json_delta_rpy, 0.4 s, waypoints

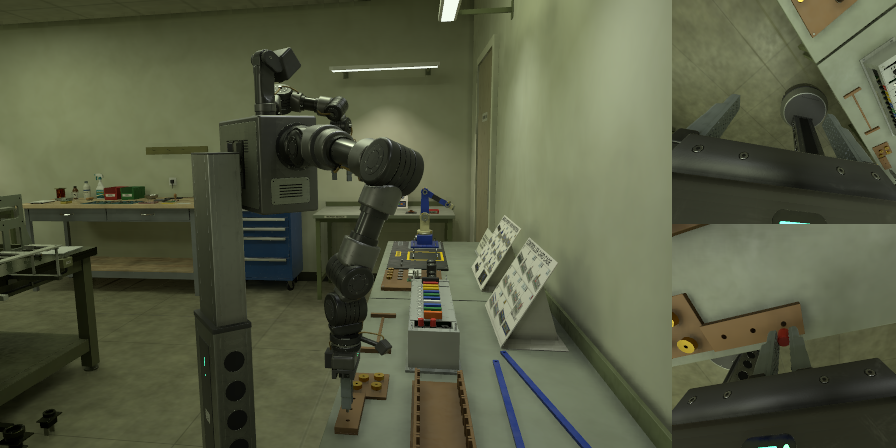R -22 -585 62, 0 0 -100, -62 -78 1, 15. L 520 360 478, 0 0 -100, 0 -100 0, 110. Base. Camera -549 -1492 605, 48 86 -15, 87 -49 -2

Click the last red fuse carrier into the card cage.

{"right": {"position": {"x": 17.7, "y": 7.2, "z": 94.5}, "rotation": {"roll": 0.1, "pitch": -0.1, "yaw": 0.0}, "grip": 0.00}, "left": {"position": {"x": -0.1, "y": 0.9, "z": -0.3}}, "base": {"forward": 0.0, "left": -0.1, "turn_left": 0.0}}
